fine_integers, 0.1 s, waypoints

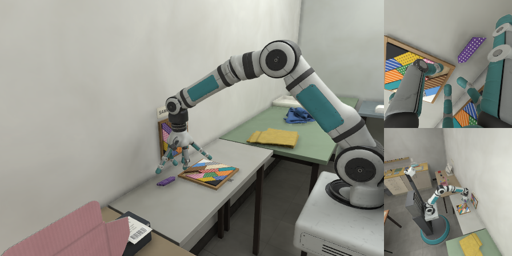R 658 44 65, -1 -2 -100, 88 -48 0, 41, tips 0 -29 146, 113 -36 129, 17 23 146, -17 23 147, -113 -37 129. Base. Camera 48 778 542, 57 -76 -32, -81 -59 -4
65760,4360,6516,26881,15989,-283,4116,0,-2881,14633,11298,-3639,12904,1657,2298,14650,-1692,2307,14656,-11270,-3663,12933,0,0,0

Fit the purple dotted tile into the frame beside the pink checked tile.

67053,6975,5868,25883,17858,-34,4070,0,-2816,14633,11318,-3635,12885,1659,2312,14646,-1691,2320,14652,-11223,-3625,12971,51,-10,1
